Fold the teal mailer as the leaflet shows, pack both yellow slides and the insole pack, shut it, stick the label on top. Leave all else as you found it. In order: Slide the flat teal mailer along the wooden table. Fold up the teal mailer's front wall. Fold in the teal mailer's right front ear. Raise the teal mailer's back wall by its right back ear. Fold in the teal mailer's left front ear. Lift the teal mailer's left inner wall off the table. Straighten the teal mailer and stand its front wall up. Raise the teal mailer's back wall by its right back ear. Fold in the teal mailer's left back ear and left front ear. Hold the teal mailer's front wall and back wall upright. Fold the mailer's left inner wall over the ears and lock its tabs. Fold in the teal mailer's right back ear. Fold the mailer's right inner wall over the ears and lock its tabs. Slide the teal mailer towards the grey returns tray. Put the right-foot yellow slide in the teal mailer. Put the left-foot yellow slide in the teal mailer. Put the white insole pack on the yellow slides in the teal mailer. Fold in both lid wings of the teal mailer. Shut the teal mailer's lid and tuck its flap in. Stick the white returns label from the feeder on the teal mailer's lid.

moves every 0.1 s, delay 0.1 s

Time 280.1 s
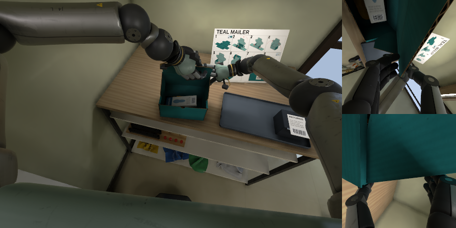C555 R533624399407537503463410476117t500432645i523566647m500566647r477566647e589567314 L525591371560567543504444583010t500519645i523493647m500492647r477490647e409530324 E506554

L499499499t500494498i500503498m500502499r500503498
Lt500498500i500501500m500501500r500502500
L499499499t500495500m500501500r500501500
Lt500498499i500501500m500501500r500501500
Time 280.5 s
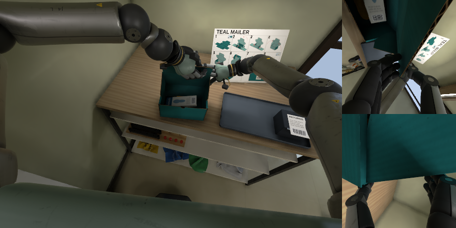C555 R533624399407537503463410476117t500432645i523566647m500566647r477566647e589567314 L525591371560567543504444583004t500517644i523497646m500495646r477495646e409530324 E506554

Lt500492497i500504498m500504498r500504498
Lt500488494i500507496m500507496r500507496
L499499499t500487494i500508496m500507497r500507497
L499498500t500486494i500508496m500507497r500507497
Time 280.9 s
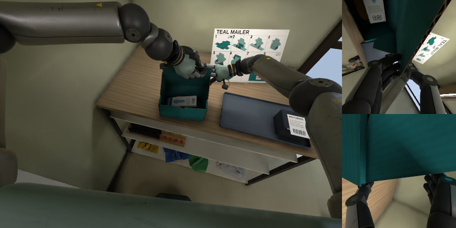C555 R533624399407537503463410476117t500432645i523566647m500566647r477566647e589567314 L525591371560567543504444583000t500514644i523497646m500497645r477497646e409530324 E506554

L499497501i500508497
L500497501
L500498500
hold
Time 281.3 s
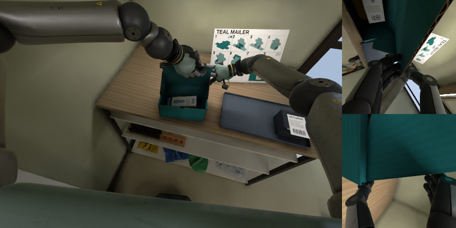C555 R533624399407537503463410476117t500432645i523566647m500566647r477566647e589567314 L525590371560568543504444583000t500514644i523498646m500498645r477498645e409529324 E506554

hold
hold
R497499497497501500500 L499501496507498497500
R496498496494503500500 L499503493514497495500
R495498495493503500500 L498504491517496494500e490515499
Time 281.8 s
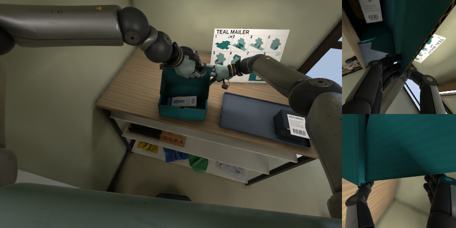C555 R533624399407537503463409479117t500432645i523566647m500566647r477566647e588567314 L525590371561563548501439579000t500514644i523498646m500498645r477498645e408530324 E506554

R497498496495503500500 L499505491517496494500
R498498497 L499506491518498495500
L499508490518500497500
L498510490518501498500
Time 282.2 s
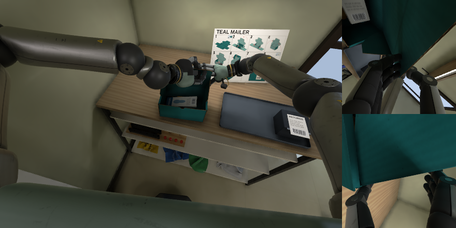C555 R532624398407537504462408486117t500432645i523566647m500566647r477566647e590567313 L525592368563544564494421561000t500515644i523498646m500498645r477498645e404538324 E506554

L498511491519502499500
L498514490519503501500m500505498r500504498
L498518489518503503500e507527503
L498520489518503504500e512529504
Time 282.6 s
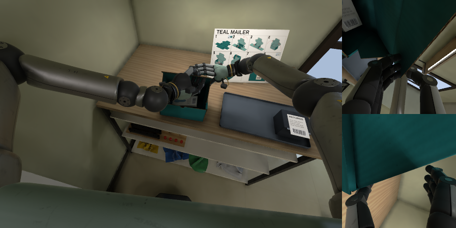C555 R532624398407537504462408486117t500432645i523566647m500566647r477566647e590567313 L524597364565527571496408539000t500515644i523497646m500498645r477500644e402550323 E506554

L498521490519503506500t500484493i500510496r500501500e512538502
Rt500501500 L498522494518502506500e510545498
R499500498499500500500 L499521497518501506500e509546495
L499519500518500506500e509543493
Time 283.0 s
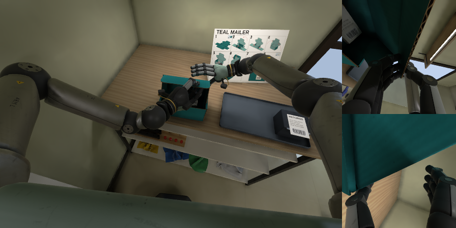C555 R532624398407537504462408486117t500432645i523566647m500566647r477566647e590567314 L523605360566514573504401516000t500515644i523497647m500498645r477500645e405564324 E506554

L500518501517499506500e511536494
Rt500501500 L500516503516498507500t500486494i500510495r500503499
L500515504514497507500
L500514505513496508500
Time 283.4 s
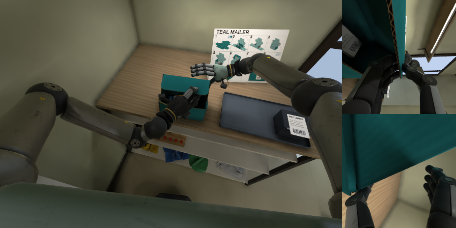C555 R532624398407538504462409486116t500432645i523566647m500566647r477566647e590567314 L523612360565503576514401493000t500514644i523497647m500498646r477499645e409578321 E506554

L500513504512495508500e513521495
L500508503508497505500e508516495
hold
Lt500488495i500511494m500507497r500505498
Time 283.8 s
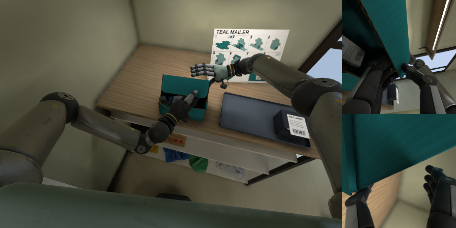C555 R532624398407538504462408486116t500433645i523566647m500566647r477566647e589567313 L523616362562498579523405480000t500513643i523497647m500497646r477498646e414586320 E506554

L499499500
R500498497500500500500 L499499500499500500500t500491496i500509495m500506497r500504498
R500499496502499500500 L499500500494501497500t500497499i500503498m500502499r500501499
R499499495504499500500 L499501500488502493500t500501500i500499500m500499500r500499500
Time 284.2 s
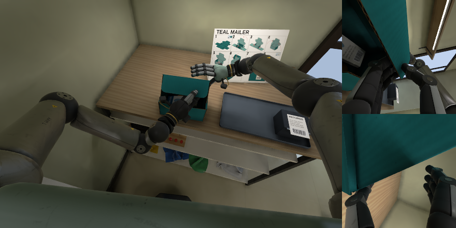C555 R532624398407538504462409485116t500433645i523566647m500566647r477566647e590567313 L523616362562499578522404482000t500513643i523497647m500497646r477498646e413586320 E506554

R499500494505498500500t500499500 L498502501484503491500
R500500494505498500500 L498502501483503492500
R500500495504498500500 L498503500483502497500m500499500
R500500495504498500500 L499503498484501502500t500500499i500497500m500497500r500501498e489474505
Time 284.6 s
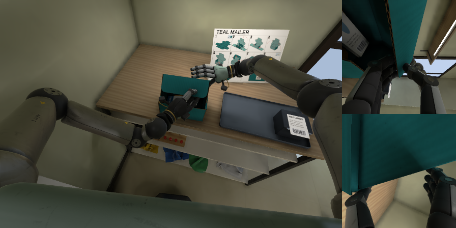C555 R532624397407537504463410477116t500432645i523566647m500566647r477566647e593567312 L523617362565510575511401503003t500517644i523496647m500496646r477494647e408582320 E506554

R500500496503499500500 L499505497485500507500t500504500i500492500m500492500r500496498
R500500497502500500500 L499506497485499511500t500509500i500486500m500485500r500490498
R500500496501499500500 L498505497485498512500t500513500i500486499m500485500r500481498
R500499496501499500500 L498504496486498512500t500506500i500493499m500493500r500492500e499469507
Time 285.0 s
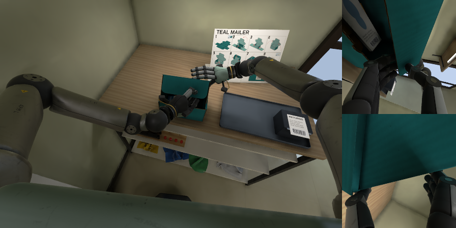C555 R532624396407537504463411472116t500432645i523566647m500566647r477566647e595567312 L523620361562532572521405525020t500524644i523488647m500487646r477488646e404571322 E506554

R499500497502499500500 L498504496487497511500t500507500i500494500m500495500r500495501e509469510
R500500496502499500500 L498503495487496510500t500507500i500493500m500495500r500497501e517473511
R500500496502499500500t500501501 L498503495486495510500t500510500i500490501m500491501r500493501e523481512
R500500496502499500500 L498503495486494511500i500493500e529495512
